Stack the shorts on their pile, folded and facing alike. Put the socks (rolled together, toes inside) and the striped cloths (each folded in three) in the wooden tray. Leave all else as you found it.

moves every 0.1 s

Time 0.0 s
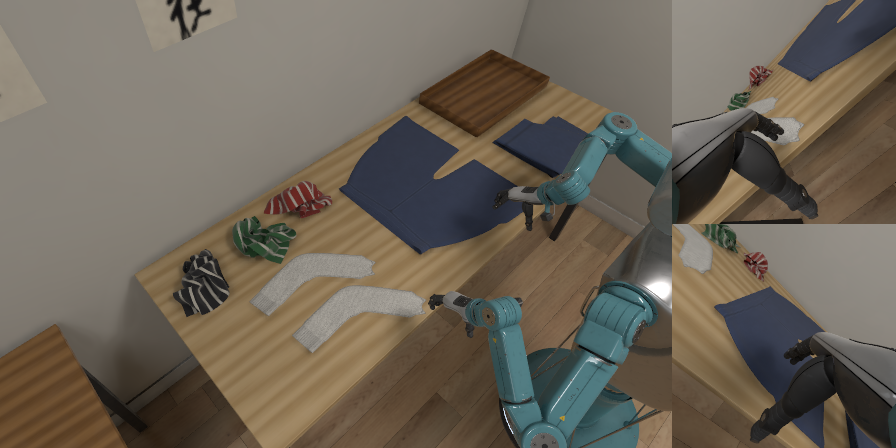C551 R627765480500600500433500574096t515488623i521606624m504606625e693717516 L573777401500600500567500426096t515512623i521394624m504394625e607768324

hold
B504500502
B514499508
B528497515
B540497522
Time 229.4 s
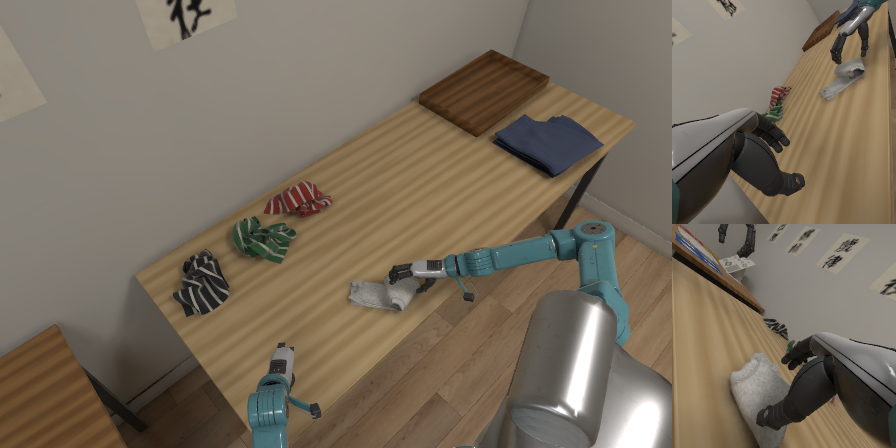C551 R546785431455589505412455511076t515501625i521592625m504592625e658733430 L468758357499598518505518402046t515483624i521423625m504423625e482730256

R501511499501499506500t500497500i500503500m500503500
R498511500501500505500
R499511500501500505500t500497500i500503500m500503500
R499511501501500505500
R499509501500500504500t500502500i500497500m500499500
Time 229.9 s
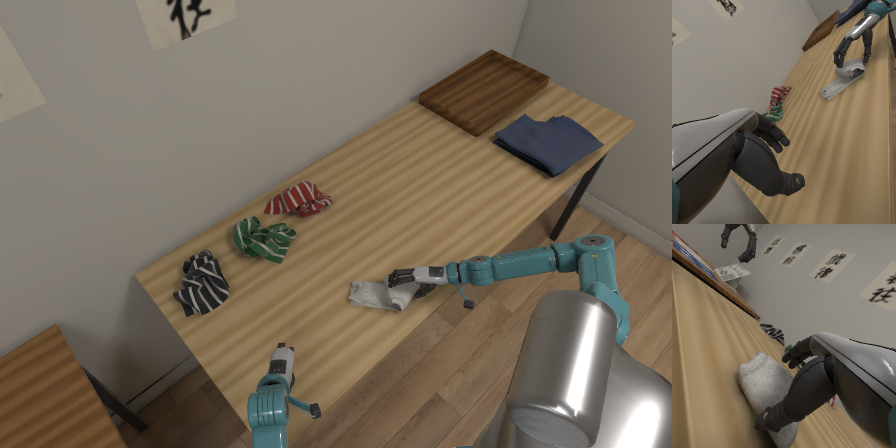C551 R545790431447584506416446510084t515497625i521596625m504596625e660741426 L468758357499598518505518402046t515483624i521423625m504423625e482730256

R499506501500501503500t500507501i500494501m500496500
R499502500501501502500t500504500i500495500m500495500
R499501500501500502500t500503500m500496500
R498502500500500503500i500498500m500499500
R498502500500500503500t500507500i500495500m500498500
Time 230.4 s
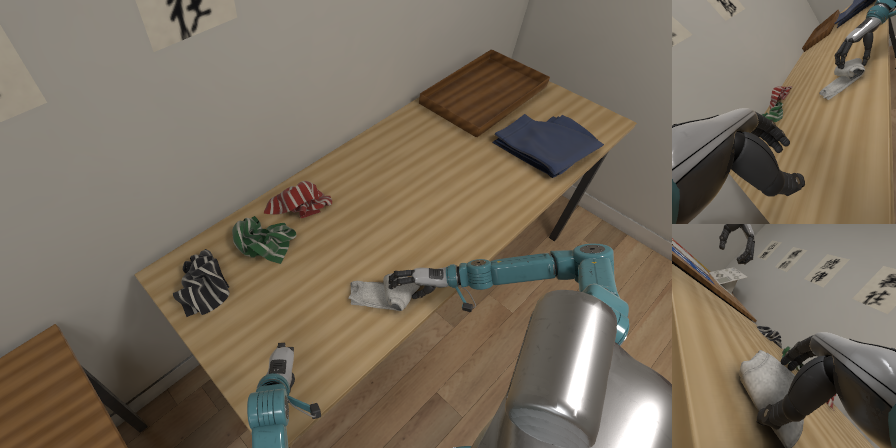C551 R544791431443582506419442510072t515503625i521589625m504591625e661746423 L468758357499598518505518402046t515483624i521423625m504423625e482730256

R499502500t500509500i500493500m500497500
R499502500501500502500i500494500m500496500
R499502500t500507500i500494500m500495500
R499502500500500502500t500507500i500494500m500494500
R499502501500500502500t500507500i500494500m500494500
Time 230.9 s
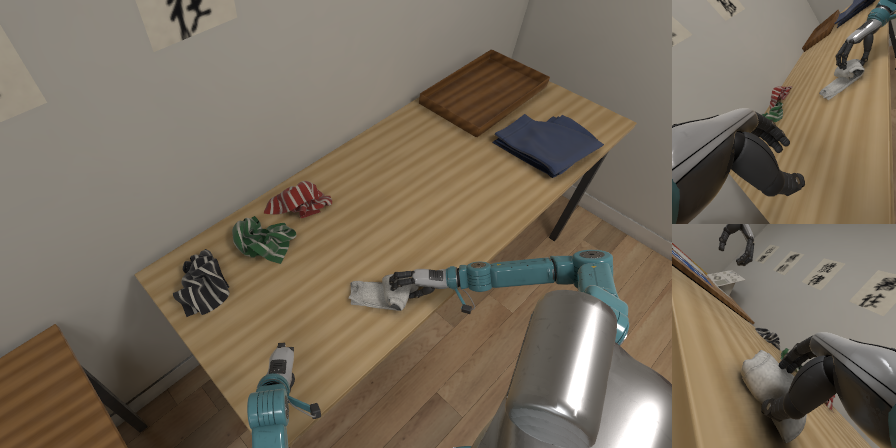C551 R544792431440580507421440510052t515515625i521579625m504584625e661750421 L468758357499598518505518402046t515483624i521423625m504423625e482730256

R499502501500500502500t500506499i500494500m500494500
R499502500500500502500t500507499i500493500m500494500
R500502499500500502500t500507498i500493499m500493499
R500501500t501506499i500494499m500494499
R499501500t501506499i500495499m500494499
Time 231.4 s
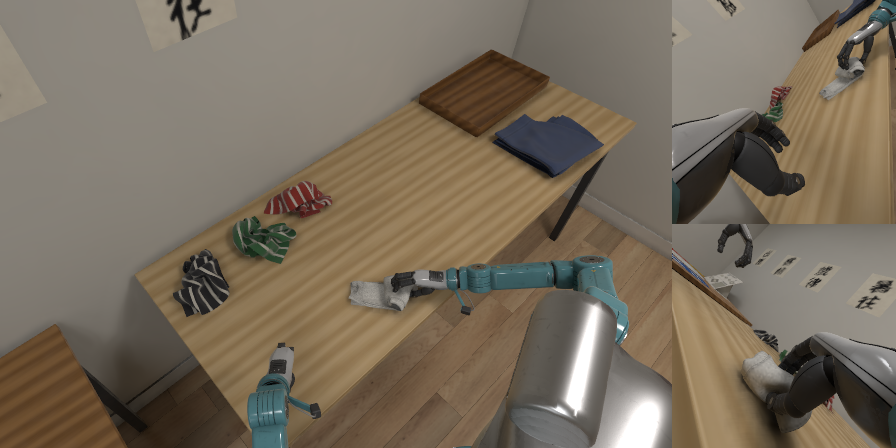C551 R543793431438578507423437510034t515524623i521570625m504575624e661753419 L468758357499598518505518402046t515483624i521423625m504423625e482730256

Ri500496500
Rt500504500i500496500m500497500
R500501500500500501500t500504500i500496500m500497500
Ri500496499m500497500
Rt500504499i500496499m500496500
